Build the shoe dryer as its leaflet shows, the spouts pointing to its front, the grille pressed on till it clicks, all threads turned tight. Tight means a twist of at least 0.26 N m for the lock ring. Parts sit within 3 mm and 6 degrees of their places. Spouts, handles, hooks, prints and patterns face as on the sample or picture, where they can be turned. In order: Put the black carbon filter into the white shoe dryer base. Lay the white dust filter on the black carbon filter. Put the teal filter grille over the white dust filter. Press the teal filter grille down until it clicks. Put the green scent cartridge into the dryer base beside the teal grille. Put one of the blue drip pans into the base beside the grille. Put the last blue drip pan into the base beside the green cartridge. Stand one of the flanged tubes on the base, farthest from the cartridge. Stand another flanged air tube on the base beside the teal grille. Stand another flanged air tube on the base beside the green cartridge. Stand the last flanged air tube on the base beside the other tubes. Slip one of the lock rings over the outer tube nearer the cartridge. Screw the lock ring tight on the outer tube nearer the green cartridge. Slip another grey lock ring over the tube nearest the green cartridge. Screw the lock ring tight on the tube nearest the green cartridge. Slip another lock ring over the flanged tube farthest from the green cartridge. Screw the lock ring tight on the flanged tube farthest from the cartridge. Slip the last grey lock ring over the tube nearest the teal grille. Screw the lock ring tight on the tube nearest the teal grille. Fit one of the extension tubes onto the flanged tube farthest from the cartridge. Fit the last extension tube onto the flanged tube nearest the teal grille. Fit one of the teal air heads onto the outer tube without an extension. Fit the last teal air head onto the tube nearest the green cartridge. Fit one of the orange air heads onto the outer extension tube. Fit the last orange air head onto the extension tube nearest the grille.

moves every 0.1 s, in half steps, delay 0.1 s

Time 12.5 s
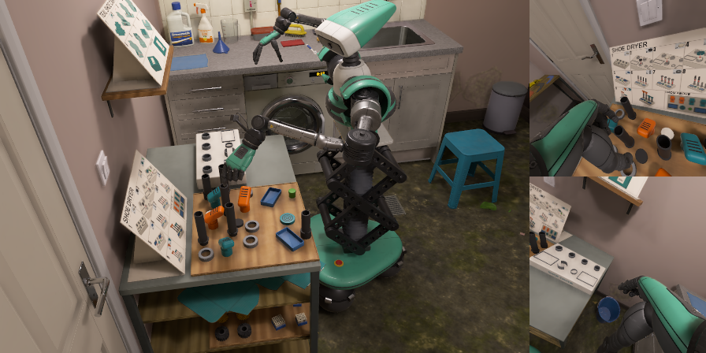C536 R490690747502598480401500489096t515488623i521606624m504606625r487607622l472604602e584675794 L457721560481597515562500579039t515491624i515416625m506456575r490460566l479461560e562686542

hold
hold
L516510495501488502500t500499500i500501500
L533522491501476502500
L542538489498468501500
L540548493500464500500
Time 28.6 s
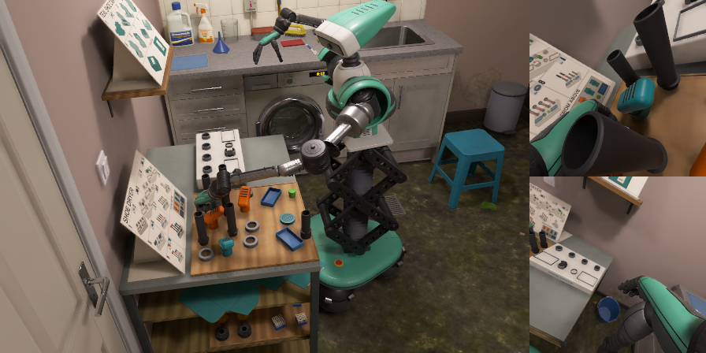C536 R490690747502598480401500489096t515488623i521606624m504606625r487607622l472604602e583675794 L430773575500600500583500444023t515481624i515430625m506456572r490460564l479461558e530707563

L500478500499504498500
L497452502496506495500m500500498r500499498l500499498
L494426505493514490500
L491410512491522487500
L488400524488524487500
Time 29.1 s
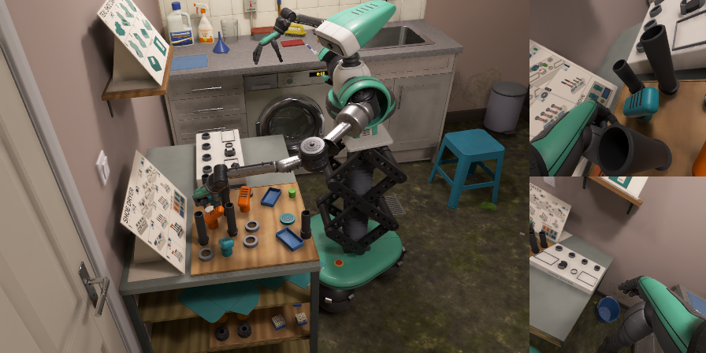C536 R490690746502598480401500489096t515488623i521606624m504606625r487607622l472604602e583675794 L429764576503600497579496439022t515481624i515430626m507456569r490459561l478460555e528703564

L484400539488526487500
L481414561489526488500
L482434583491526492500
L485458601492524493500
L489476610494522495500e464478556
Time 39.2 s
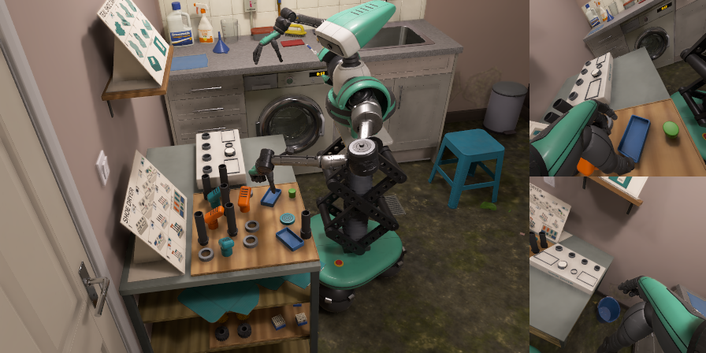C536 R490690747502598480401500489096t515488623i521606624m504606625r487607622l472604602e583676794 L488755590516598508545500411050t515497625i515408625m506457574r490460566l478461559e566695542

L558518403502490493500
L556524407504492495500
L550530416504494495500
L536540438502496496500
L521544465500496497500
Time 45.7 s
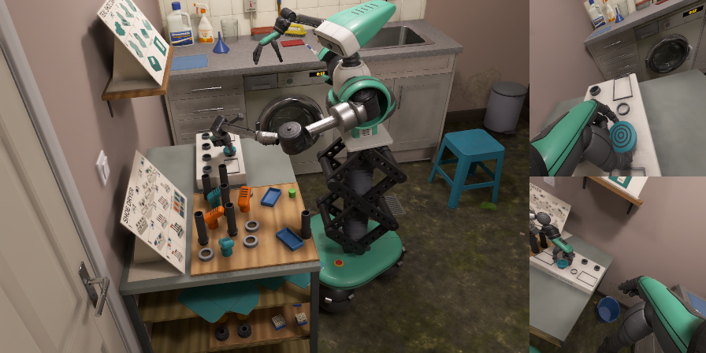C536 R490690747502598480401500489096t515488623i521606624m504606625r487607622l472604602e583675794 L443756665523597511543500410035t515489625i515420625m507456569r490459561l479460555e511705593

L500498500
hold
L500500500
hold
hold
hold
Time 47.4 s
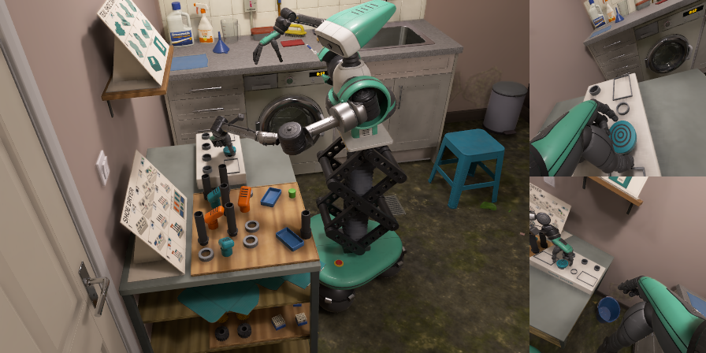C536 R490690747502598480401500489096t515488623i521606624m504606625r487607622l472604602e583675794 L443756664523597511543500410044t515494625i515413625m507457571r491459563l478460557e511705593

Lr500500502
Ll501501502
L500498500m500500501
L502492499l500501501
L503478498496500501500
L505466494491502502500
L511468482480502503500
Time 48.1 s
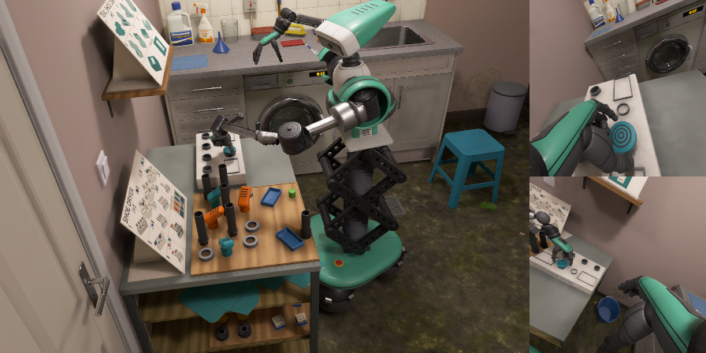C536 R490690747502598480401500489096t515488623i521606624m504606625r487607622l472604602e583675794 L443754664523597510543499410045t515495625i515412625m507457574r491460566l479461560e511704592

L520478470468502504500
L522486466464502505500
L519490471468502504500
L511502482480502503500
L505514494
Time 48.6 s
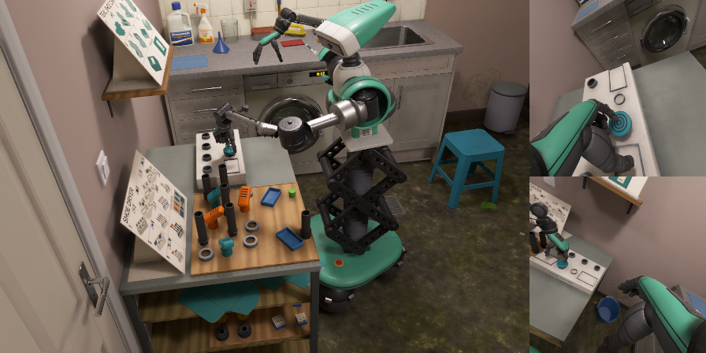C536 R490690747502598480401500489096t515488623i521606624m504606625r487607622l472604602e583675794 L447749657519597485542478412045t515495625i515412625m507457574r491460566l478461560e511697588

L502522499
L500524500
L502530499
L502536496
L501536494i500496500
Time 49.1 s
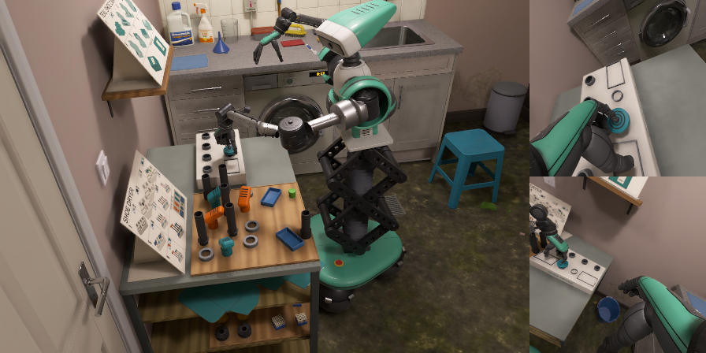C536 R490690747502598480401500489096t515488623i521606624m504606625r487607622l472604602e584675794 L448751656517597484542478412044t515495625i515415625m507457574r491460566l478461560e511698588

Li500494501
hold
L504534492i499491501
L504532492i499490500
L504518492i499489500e496492505
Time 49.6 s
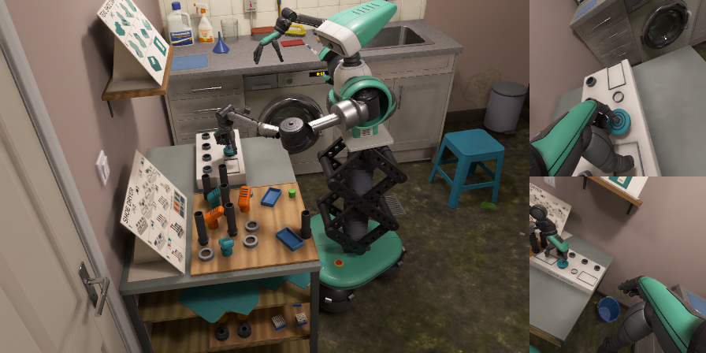C536 R491690747502598480401500489096t515488623i521606624m504606625r487607622l472604602e584675794 L447751657516598486543480412043t515495625i515417626m507457574r491460566l478461560e511698588

L504502492i499488499
L506484491i499489499
L513468488498500497500t500499500i500496499
L536464468503498498500t500493500i500510500
L564474445506496498500t500490500i501513501
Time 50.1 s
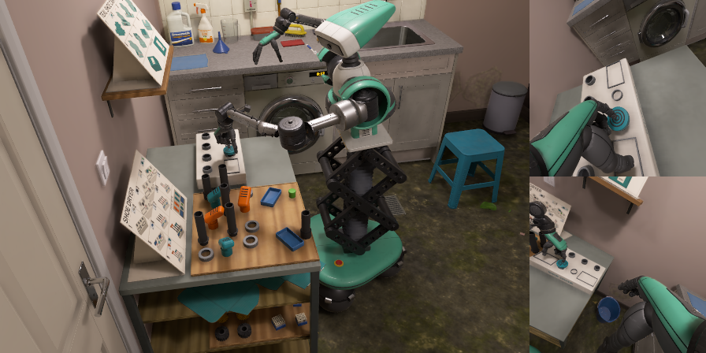C536 R489690747502598480401500489096t515488623i521606624m504606625r487607622l472604602e583676794 L449748655518597483542477412048t515495625i514406625m507457574r491460566l478461560e512696586

L581490428509494498500t500490499i500513500
L585500423512494499500t500499500i500503500m500500499e576504397
L586508421512494496500t500498500i500504500m500500497r499500498l501500498e586504404
L587512423512496496500m499500500r499500500l501500500e595504413
L587512423510496497500i500504500m499500500e602502422
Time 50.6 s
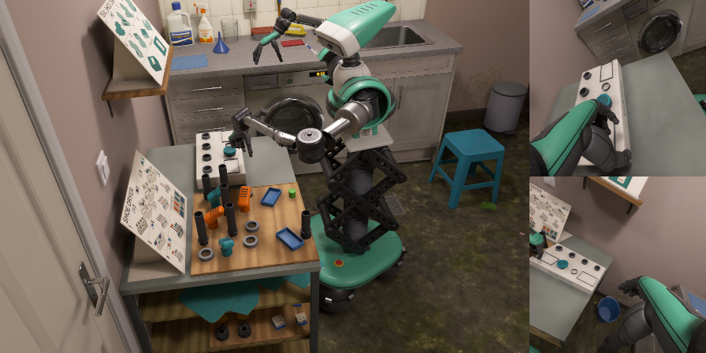C536 R490690746502598480401500489096t515488623i521606624m504606625r487607622l472604602e583676794 L467746638519598491546483413032t515486625i515420626m507457573r490460566l479461559e528696562

L589516422510496497500i500501500m500500502r500500501l500500501e608498430
L588516420510496497500t500499500e614490438
L586520421512496499500
L585520423512496499500
L585522423510496497500
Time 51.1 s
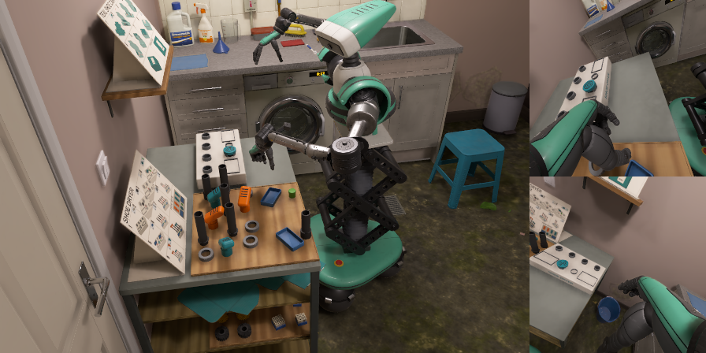C536 R490690747502598480401500489096t515488623i521606624m504606625r487607622l472604602e583676794 L489750618520598501549491413028t515484625i515423626m506457574r490460566l479461560e556695544

L583528427510496497500
L574536435510496497500
L552546452507496500500
L530552470504498499500
L513536488
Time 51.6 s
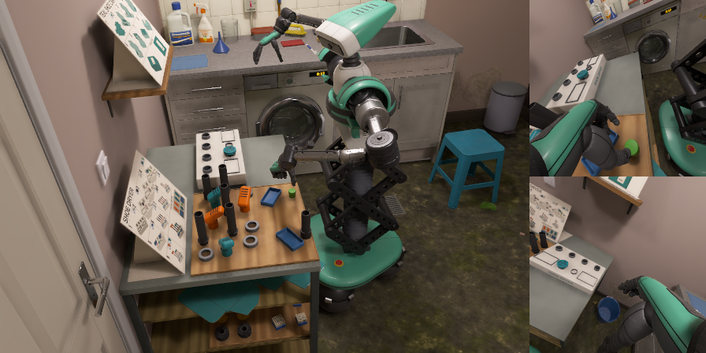C536 R490690747502598480401500489096t515488623i521606624m504606625r487607622l472604602e583676794 L508758601520597511552499415028t515484625i515423626m506457575r490460566l479461560e581688540

L503514498
hold
hold
L500500500
hold
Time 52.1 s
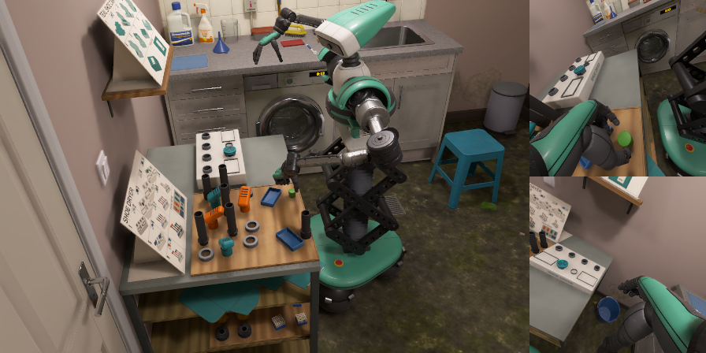C536 R490690747502598480401500489096t515488623i521606624m504606625r487607622l472604602e583676794 L510763600521597512552499415028t515484625i515423626m506457575r490460566l479461560e582688540

L500510500
L500526500
L500536500t500495500i500506500
L502534499
L502524499t500495500i500506500
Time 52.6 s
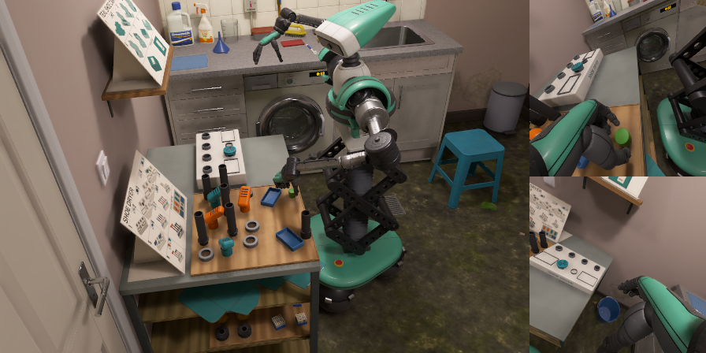C536 R490690747502598480401500489096t515488623i521606624m504606625r487607622l472604602e583676794 L510768600521597512552499415024t515481625i515426626m506457575r490460566l479461560e581689540

L500512500t500496500i500506500
Lt500496500i500506500
Lt500495500i500506500
Lt500495500i500507500
Lt500497499i500505499m500500499
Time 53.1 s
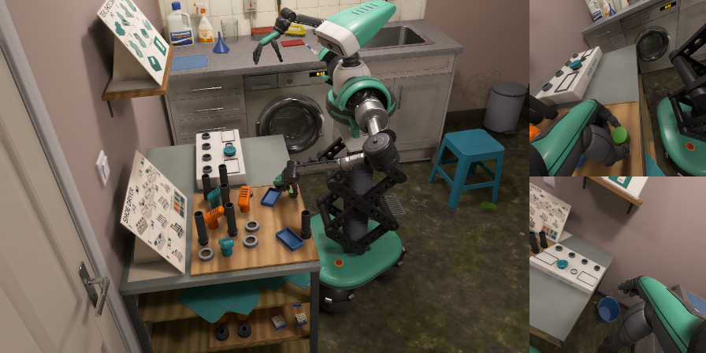C536 R490690747502598480401500489096t515488623i521606624m504606625r487607622l472604602e583676794 L510771600521597512552499415016t515476625i515433626m506457575r490460566l479461560e579690540

Lt500496499i501505498m500500497r500499498l500500498
Lr500500497
Lt500495499m500500497r500500497l501500497
Lm500500497r500500497
hold
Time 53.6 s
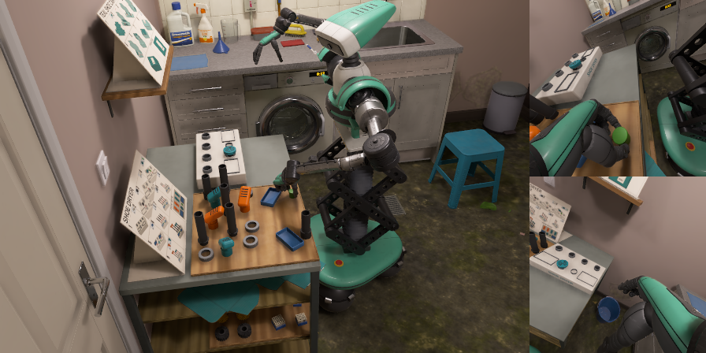C536 R490690747502598480401500489096t515488623i521606624m504606625r487607622l472604602e583676794 L510771600521597512552499415015t515476625i516434625m506456571r490460563l479461557e580690540

Li500504499m500500498r500499498l500499499
hold
L498498501
hold
hold
hold
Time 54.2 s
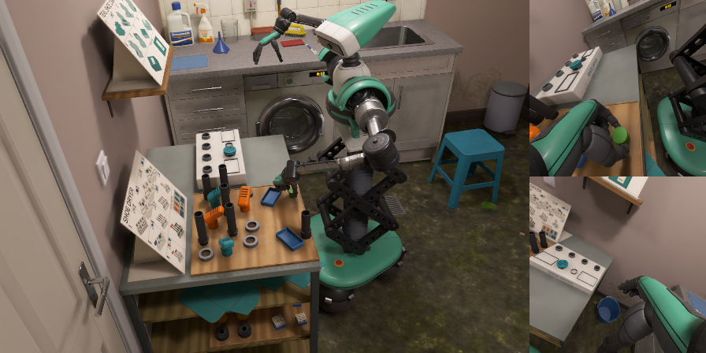C536 R490690747502598480401500489096t515488623i521606624m504606625r487607622l472604602e583676794 L509770600521597512552499415015t515476624i515434625m507456569r490459561l479460555e579690540

L500480503
L496460508
L477448527500498500500
L458450548
L441456568502498499500
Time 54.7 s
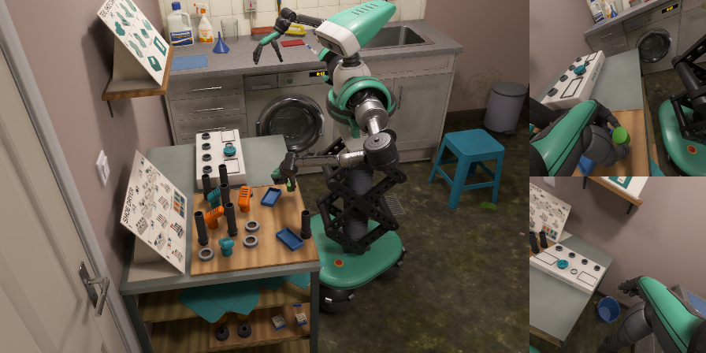C536 R490690747502598480401500489096t515488623i521606624m504606625r487607622l472604602e583676794 L507763603521597512553499415015t515476624i515434625m507456569r490459561l479460555e579689540

L433462577503496500500
L431470581e410522516
L432474583e409522522
L432476583498498501500e405520530
L432480583500496500500e408522538
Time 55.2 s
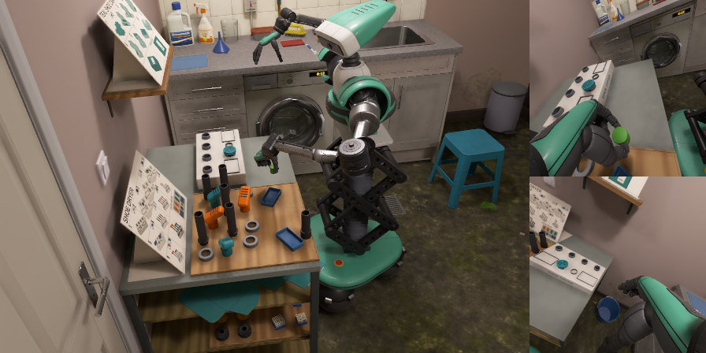C536 R490690746502598480401500489096t515488623i521606624m504606625r487607622l472604602e583675794 L490754624521597513554500416015t515476624i515434625m507456569r490459561l479460555e559696543

L431482581e410516544
L429482582501496502500e412510550
L429484582e414506556
L429484582500496503500
L431484581
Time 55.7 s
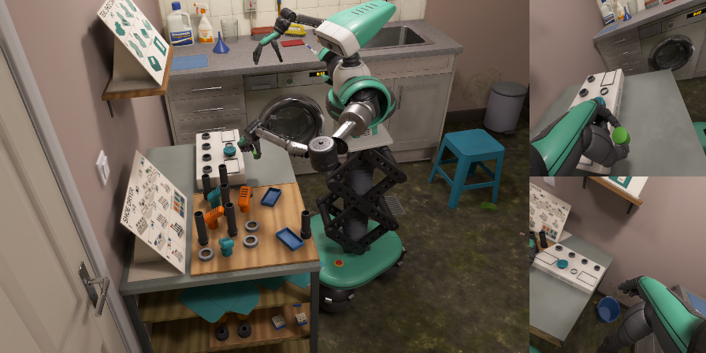C536 R490690747502598480401500489096t515488623i521606624m504606625r487607622l472604602e583676794 L470749647521597514557499418015t515476624i515434625m507456569r490459561l479460555e531700559

L431486581501496502500
L429488582501496502500
L429490582
L429494582500496503500e443492592
L431500581e450492597
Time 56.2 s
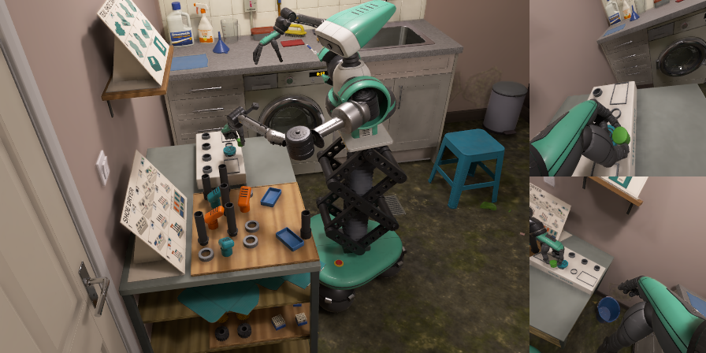C536 R490690747502598480401500489096t515488623i521606624m504606625r487607622l472604602e583676794 L454746667520597514559500419015t515476624i515434625m507456569r490459561l479460555e517700576

L435508573e461498598
L445520563501498502500
L462532540501496502500
L481542519
L492530503
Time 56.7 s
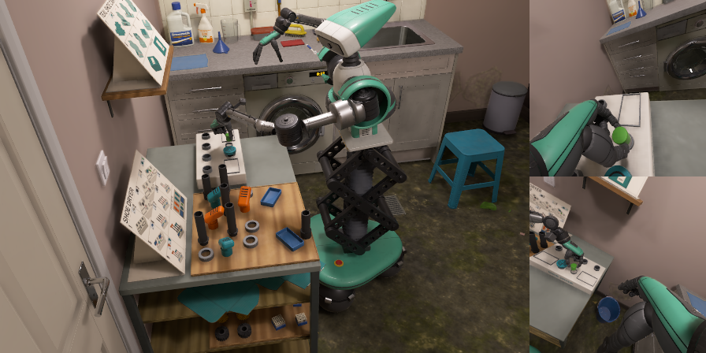C536 R490690747502598480401500489096t515488623i521606624m504606625r487607622l472604602e584675794 L441750683520597515561499421015t515476624i515434625m507456569r490459561l479460555e509700599

hold
hold
L502500499498500501500
hold
hold
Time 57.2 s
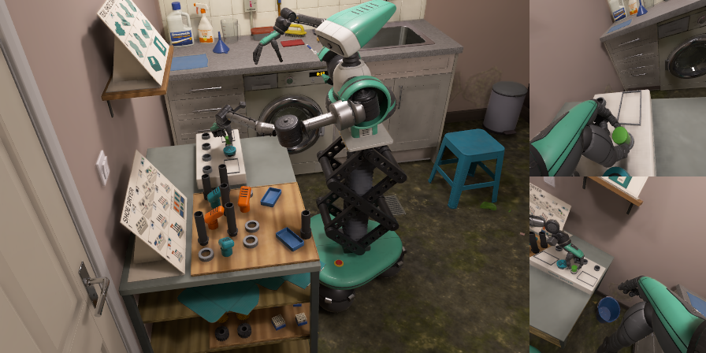C536 R490690747502598480401500489096t515488623i521606624m504606625r487607622l472604602e584675794 L441753683519597515561500421015t515476624i515434625m507456569r490459561l479460555e509702601

L499500498
L500504500499500498500
L501508502496500498500
L501508502496500498500
L498506501
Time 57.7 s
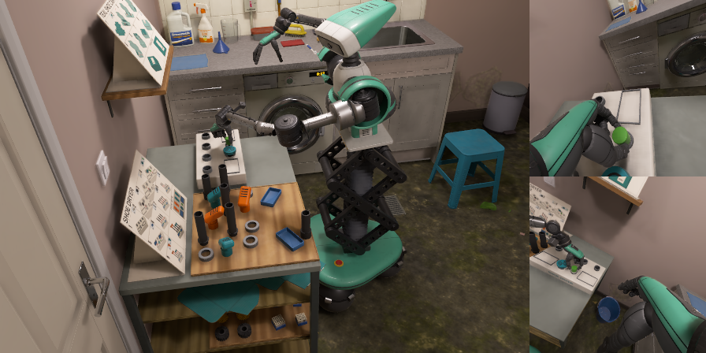C536 R490690747502598480401500489096t515488623i521606624m504606625r487607622l472604602e584675794 L441754683520597513561498421015t515476624i515434625m507456569r490459561l479460555e509702602

L500504500
L500506500
L500508500
L500510500
L500510500
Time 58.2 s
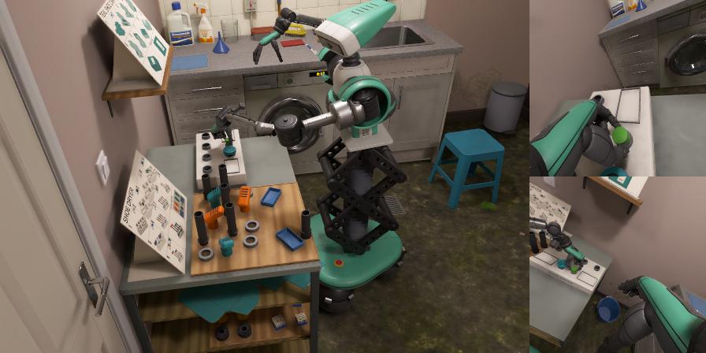C536 R490690747502598480401500489096t515488623i521606624m504606625r487607622l472604602e584675794 L441756683520597513561497421015t515476624i515434625m507456569r490459561l479460555e509703603

L502510499
L502508499
hold
L500500500
hold
L500500500
hold
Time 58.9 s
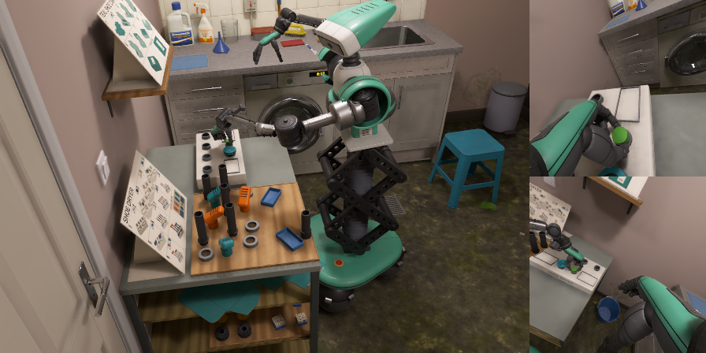C536 R490690747502598480401500489096t515488623i521606624m504606625r487607622l472604602e584675794 L441758683520597513561498421015t515476624i515434625m507456569r490459561l479460555e509704603

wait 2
L500498500i500503499
Lt500498500i500501500
Lt500501500i500499500
Lt500501500
Lt500502500i500498500
L502496499t500502500i500498500
L502478499t500505500i500495500
L502460493500496500500t500502500i500497500m500500502r500500502l500500502
L514454465498488501500t500506500i500492500l500501503
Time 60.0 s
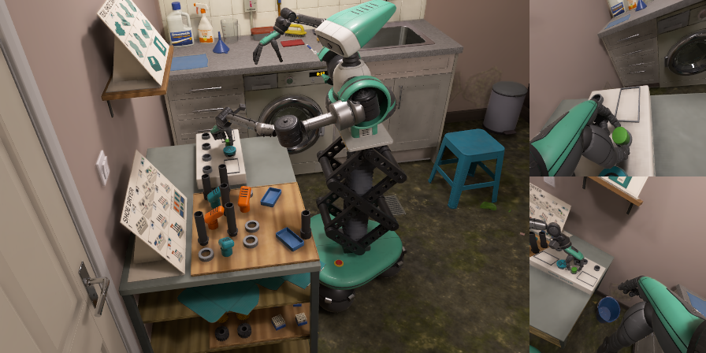C536 R490690747502598480401500489096t515488623i521606624m504606625r487607622l472604602e584675794 L441756683520597513561497421021t515479625i515430625m506456569r490459561l479460555e509703603

L529460434497480502500t500510500i500488500m500500504r500500503
L541472410498474504500t500515500i500484500m500500504
L546478401500470503500i500488500r500500502l501500501e546476384
L548486397498470501500r500500502e555476392
L547490398497470502500l500500501e560480403
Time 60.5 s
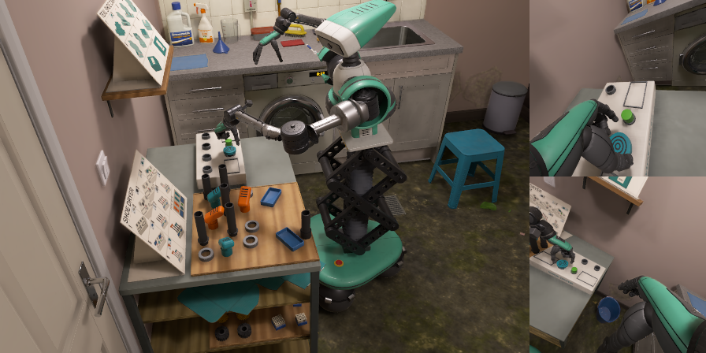C536 R490690746502598480401500489096t515488623i521606624m504606625r487607622l472604602e584675794 L448747666515598514575498433044t515494625i515412626m506457574r490459564l479461559e515698580

L547494398496470501500r500501501e566484411
L547494398496470501500e571486421
L546494397496472501500e575488430
L546496397496472501500e581488435
L546498397496470501500e585486440
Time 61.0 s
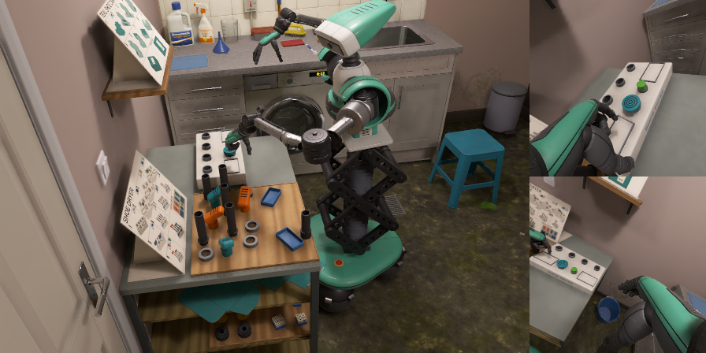C536 R490690747502598480401500489096t515488623i521606624m504606625r487607622l472604602e584675794 L459745640508599514590499456047t515496625i515411626m506457574r490460566l478461559e533693557

L547498398496470501500
L545498400494470499500
L544496398494470499500
L544498398496470501500
L547500398496470501500
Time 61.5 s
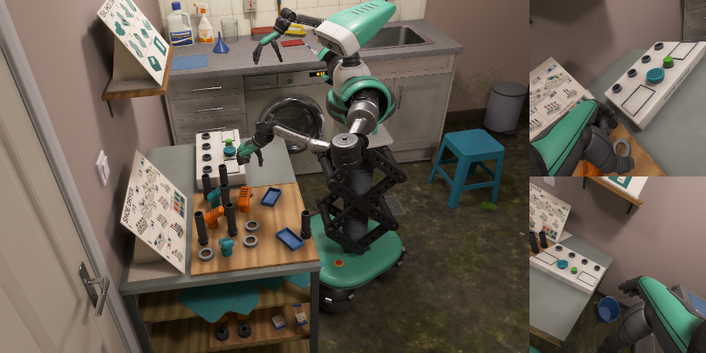C536 R490690747502598480401500489096t515488623i521606624m504606625r487607622l472604602e584675794 L470745613504599512598499481047t515496625i515411625m506457574r490460566l478461559e555691544

L547502398494470499500
L544502398494470499500
L544502398494470499500
L545504400494472499500
L545506400494472499500
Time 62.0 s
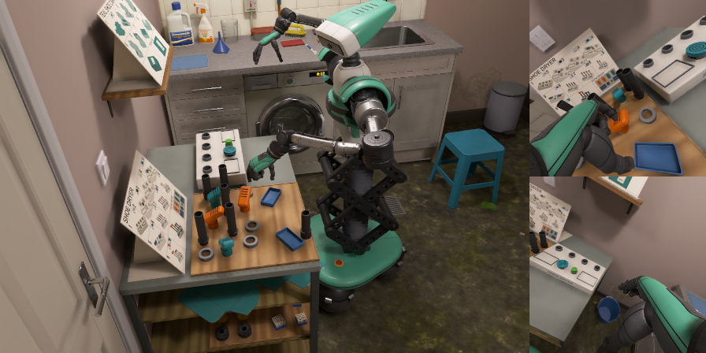C536 R490690747502598480401500489096t515488623i521606624m504606625r487607622l472604602e584675794 L481745587500600509600499509047t515496625i515411625m506457574r490460566l478461559e579687540

L545508400494470499500
L545510400493470498500e567492510
L544514401495470496500
L544520401496470498500
L543528404496470498500
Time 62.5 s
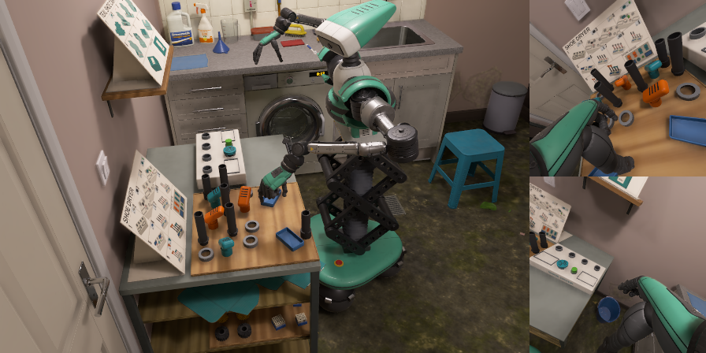C536 R490690747502598480401500489096t515488623i521606624m504606625r487607622l472604602e584675794 L492748561499600504594499534047t515496625i515411625m506457574r490460566l478461559e597684542

L539542412494470499500
L531554427494472499500
L521562455496478498500
L509560478498486497500
L504538495
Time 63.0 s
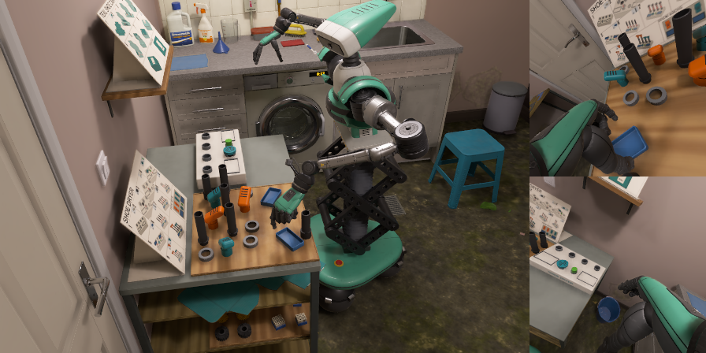C536 R490690747502598480401500489096t515488623i521606624m504606625r487607622l472604602e584675794 L501759540499600501583500556047t515496625i515411625m506457574r490460566l478461560e602682544

L502514499
L500500500498500501500
hold
hold
L500516500
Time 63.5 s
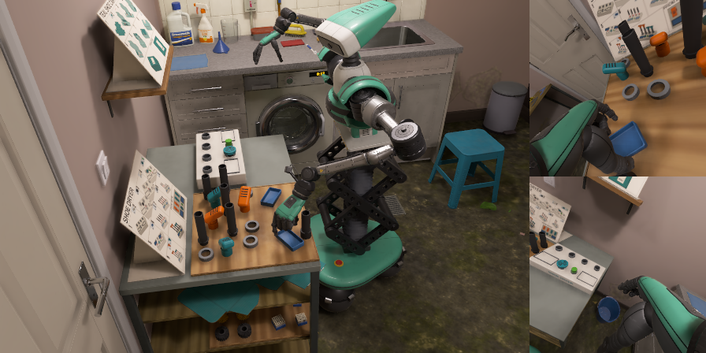C536 R490690747502598480401500489096t515488623i521606624m504606625r487607622l472604602e584675794 L501764539500600500581500559047t515496625i515411625m506457574r490460566l478461560e600683543

L502532499500498500500t500498500i500502500
L503538498t500496500i500504500
L500530497t500496500i500505500
L500518500t500496500i500505500
Lt500496500i500505500
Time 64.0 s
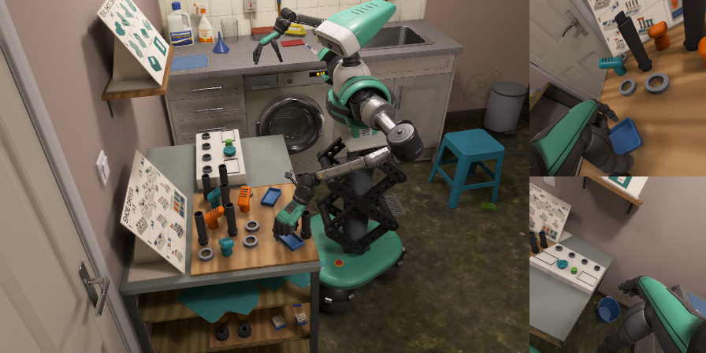C536 R490690747502598480401500489096t515488623i521606624m504606625r487607622l472604602e584675794 L501771539500600500580500559042t515493625i515414625m506457574r490460566l478461560e598684542

Li500505500
Lt500496500i500505500
Li500505500
Lt500496500i500505500
hold
Lt501489499i501510498m500500497r500500497l501500498
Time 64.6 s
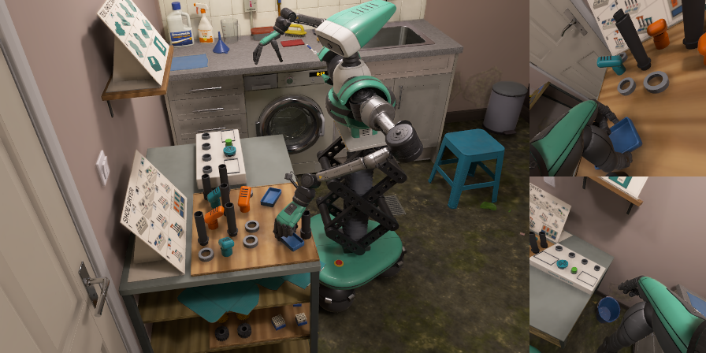C536 R490690747502598480401500489096t515488623i521606624m504606625r487607622l472604602e584675794 L501772539500600500580500559034t515489625i515422626m506457574r490460566l478461560e597684542

Lt501484498i501515497
Lm500500497r500500497l501499497
L500496500t501483498i502517498m500500497r500500497
L500476500500502500500m500500497r500500497l501500498
L498452504m500500497r500500497l500500498e522498506
L492428516500506500500e523500508
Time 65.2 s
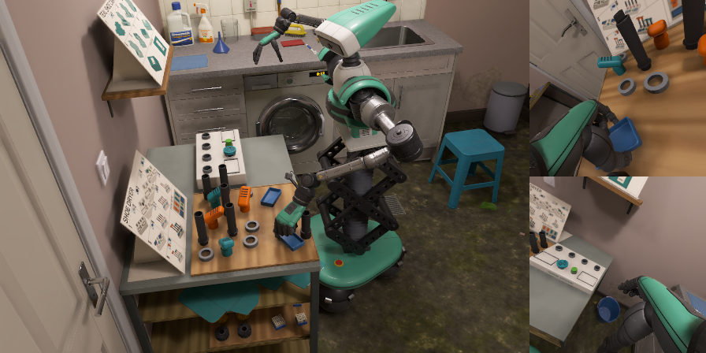C536 R490690746502598480401500489096t515488623i521606624m504606625r487607622l472604602e584675794 L501770539500600500581500559033t515487624i515423626m507456569r490460561l479460556e598683543

L483414530500510500500m500500497r500499497l500500498
L471416551500512500500
L461428571500512500500m500500497l500499498
L451446588502512499500m500499498r499499498l500499498
L446458595502512499500
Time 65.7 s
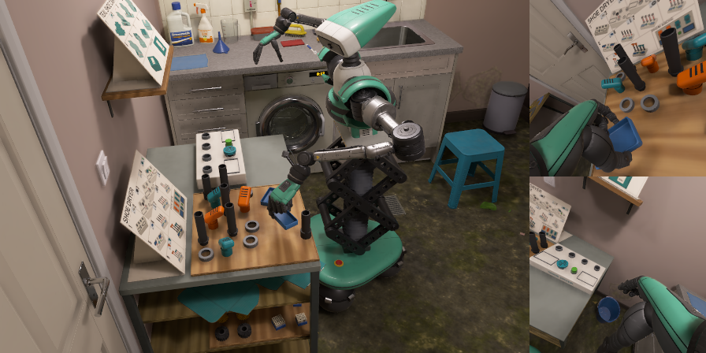C536 R490690747502598480401500489096t515488623i521606624m504606625r487607622l472604602e584675794 L496751549500600500585500552033t515488624i515423626m507456565r491459558l479460553e599683543

L444472599500514500500
L445478600500514500500m500499499r500498499l500499499
L446486602500512500500
L444488603500512500500
L444492603501512502500e394514511
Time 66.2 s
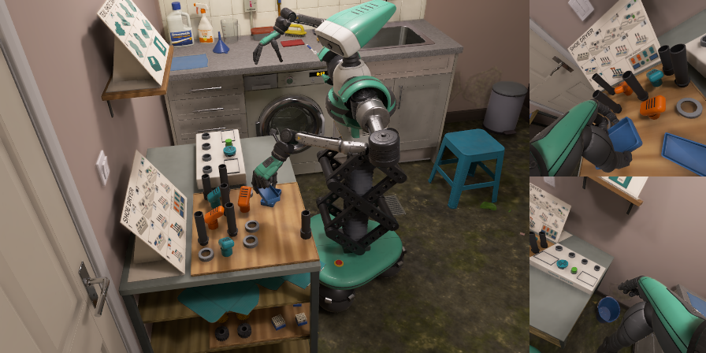C536 R490690746502598480401500489096t515488623i521606624m504606625r487607622l472604602e584675794 L483743574500600500591500543033t515488624i515423626m506455563r490457556l478458551e579687540

L444494603501512502500e394508518
L444496603500512500500
L444500603500514500500
L444502603500514500500
L446502602500512500500e402510552
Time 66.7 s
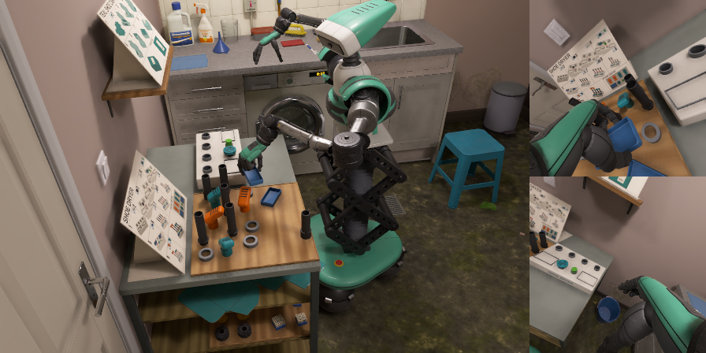C536 R490690747502598480401500489096t515488623i521606624m504606625r487607622l472604602e584675794 L469742601500600500595500532033t515488624i515423626m506455563r490457556l478458551e551690546

L446504602501512502500e408506558
L446508602501512502500e415506563
L446514602501512502500e419510569
L446516599501512502500
L451526588501512502500
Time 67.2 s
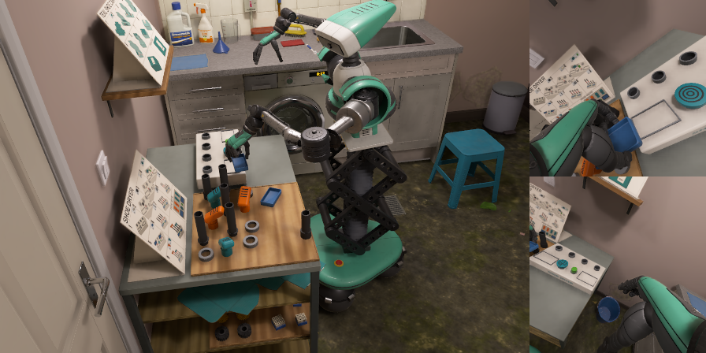C536 R490690747502598480401500489096t515488623i521606624m504606625r487607622l472604602e584675794 L455744628501600500598499522033t515488624i515423626m506455563r490457556l478458551e528692561

L459536575498512501500
L474546549498508501500
L488546524501506502500
L496532505
hold
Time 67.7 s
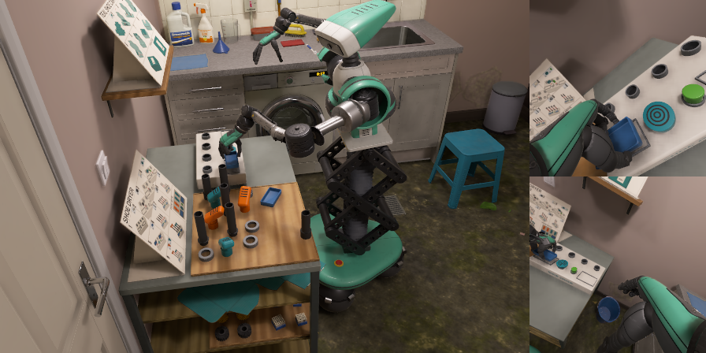C536 R490690747502598480401500489096t515488623i521606624m504606625r487607622l472604602e583675794 L446753645501600500599499513033t515488624i515423626m506455563r490457556l478458551e518698575

hold
hold
L499500498499500498500
L499502496495500494500
L498506494493500488500
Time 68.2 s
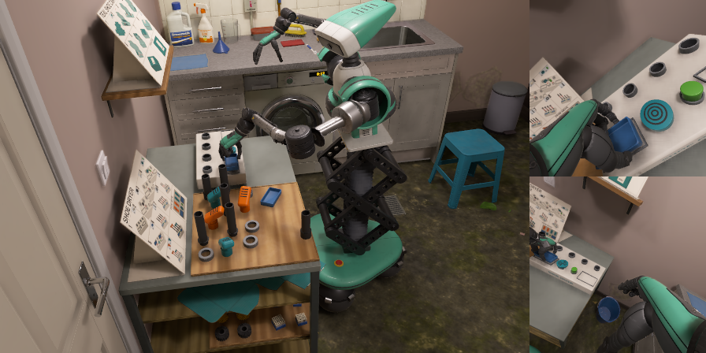C536 R490690747502598480401500489096t515488623i521606624m504606625r487607622l472604602e583675794 L446755645501600500599499513033t515488624i515423626m506455563r490457556l478458551e518699575

L499508496494500489500e491490514
L499508498
L497504502499500498500
L494504505
L490500507
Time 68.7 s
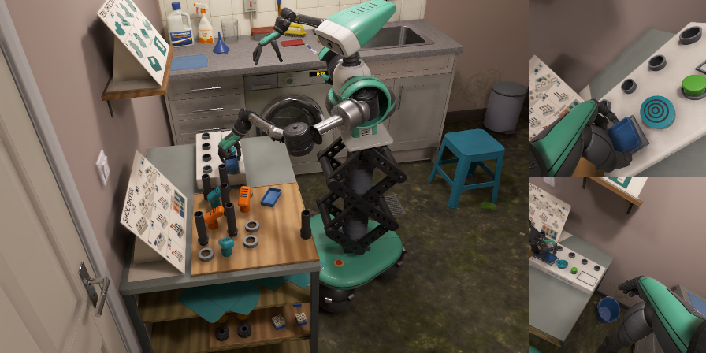C536 R490690747502598480401500489096t515488623i521606624m504606625r487607622l472604602e584675794 L446757644507600496599493513033t515488624i515423626m506455563r490457556l478458551e516698578

L490500507
L490498507
L502498499
Lt502481498i502513497
hold
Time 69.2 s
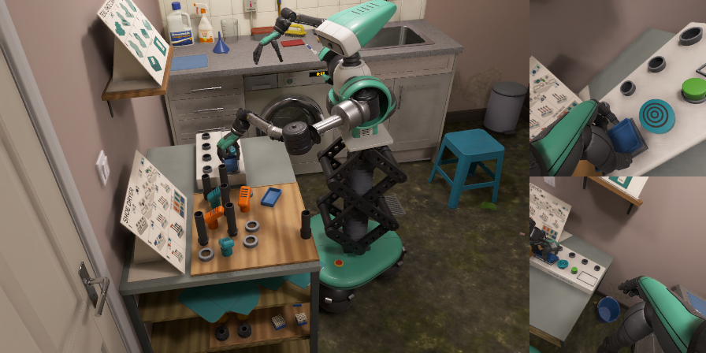C536 R490690746502598480401500489096t515488623i521606624m504606625r487607622l472604602e584675794 L445757645507600496599493513034t515489624i515425626m506455563r490457556l478458551e515698579

hold
hold
hold
L500500500501500504500
L502502499504500509500
L502504499505500514500
